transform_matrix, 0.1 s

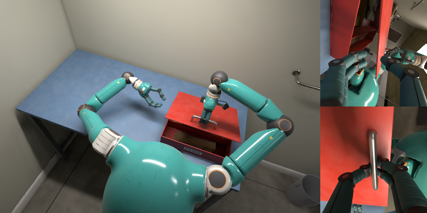R 352 -124 245, -30 -1 -95, -95 -1 30, 0, tips 0 -4 143, 12 3 144, -12 2 144. L 432 123 183, -19 -95 -23, 37 -29 88, 29, tips 0 24 145, 12 -22 146, -12 -22 146. Base. Camera -247 -54 1053, 59 15 -79, 34 -94 7
right matrix: 0.012 -0.953 -0.302 0.352 -1.000 -0.009 -0.009 -0.124 0.006 0.302 -0.953 0.245; gripper: 0.000; thumb: 0.000 -0.004 0.143; index: 0.012 0.003 0.144; middle: -0.012 0.002 0.144
left matrix: 0.910 0.369 -0.191 0.432 -0.082 -0.290 -0.953 0.123 -0.408 0.883 -0.234 0.183; gripper: 0.029; thumb: 0.000 0.024 0.145; index: 0.012 -0.022 0.146; middle: -0.012 -0.022 0.146
base: 0.000 0.000 0.000

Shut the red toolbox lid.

right matrix: 0.013 -0.954 -0.301 0.351 -1.000 -0.011 -0.008 -0.124 0.005 0.301 -0.954 0.248; thumb: 0.000 0.013 0.134; index: 0.012 -0.007 0.139; middle: -0.012 -0.009 0.138
left matrix: 0.910 0.369 -0.190 0.431 -0.082 -0.290 -0.953 0.123 -0.407 0.883 -0.234 0.183
